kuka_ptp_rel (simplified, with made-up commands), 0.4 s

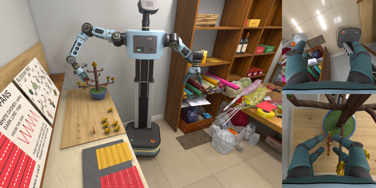R joints 42 115 -103 90 131 -63 -77, 79 -560 210, -21 40 -89, 89 46 -1, 23, tips 19 -20 131, 19 19 131, -19 18 131, -19 -21 131. L joints -38 43 40 139 59 -110 102, 259 396 286, 0 0 -100, 0 -100 0, 112, tips 19 66 131, 19 -66 131, -19 -66 131, -19 66 131. Torso joints 851. Base. Camera 1374 6 751, -88 -2 -47, -4 100 2

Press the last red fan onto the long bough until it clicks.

R: PTP_REL {A1 -0.03, A2 0.45, A3 0.65, A4 -0.05, A5 -0.11, A6 -0.79, A7 0.04}
R: GRIP(26.8)
R: SET_index({index_x 0.0, index_y -1.2, index_z 0.8})
R: SET_middle({middle_x 0.0, middle_y -1.0, middle_z 0.1})
R: SET_ring({ring_x 0.0, ring_y 3.0, ring_z 0.1})
